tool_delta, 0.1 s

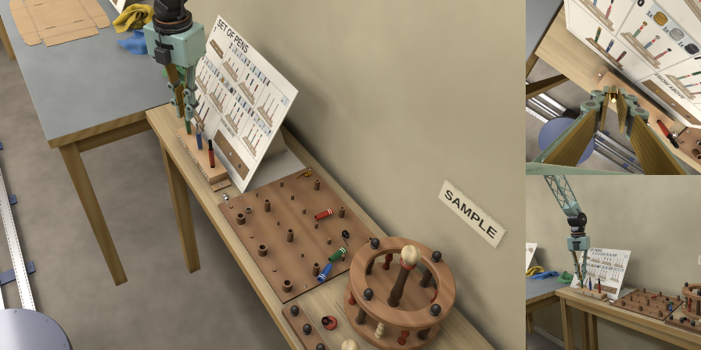R -206 758 999, 0 100 0, 86 0 -51, 15. Camera 869, 0 71 71, 100 0 0

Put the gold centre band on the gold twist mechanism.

R500501500500500500510
